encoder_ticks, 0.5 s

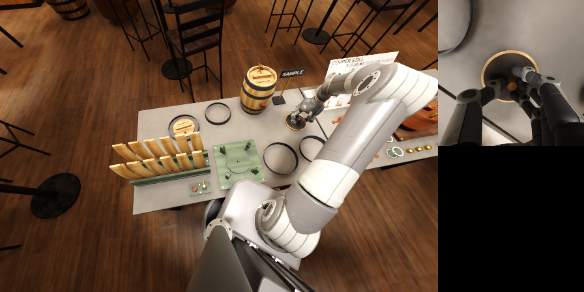R joints 7 51 7 82 -15 55 -105, 700 -2 39, 0 8 -100, 2 100 8, 19, tips 0 -21 176, 30 9 178, 0 22 178, -30 9 178. Torso joints 712. Base. Camera -7 185 798, 37 20 -91, 47 -88 0
2125,2627,2126,2982,1873,2678,849,19,0,-21,176,30,9,178,0,22,178,-30,9,178,712,0,0,2048

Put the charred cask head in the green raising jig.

2107,2608,2113,2991,1858,2686,866,0,0,2,167,30,-1,174,0,8,174,-30,-1,174,712,0,0,2048
